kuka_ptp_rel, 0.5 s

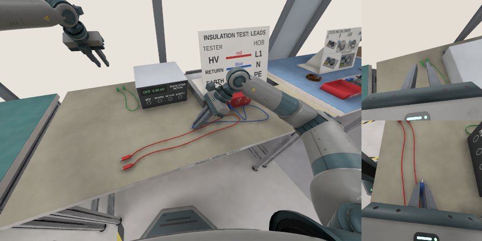R joints 64 46 -55 120 -85 85 -25, 505 -122 19, -5 50 -86, 100 8 -1, 13. L joints 123 38 -120 80 -87 62 47, 816 330 200, 54 6 -84, 11 -99 0, 30. Torso joints 580. Base. Camera 134 -8 455, 68 -7 -73, -10 -99 0

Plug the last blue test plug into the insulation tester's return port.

R: PTP_REL {A1 6.40, A2 0.10, A3 2.21, A4 0.94, A5 0.62, A6 1.73, A7 14.98}
R: GRIP(0.5)
L: PTP_REL {A1 0.06, A2 0.06, A3 -0.01, A4 0.12, A5 -0.03, A6 0.01, A7 0.06}
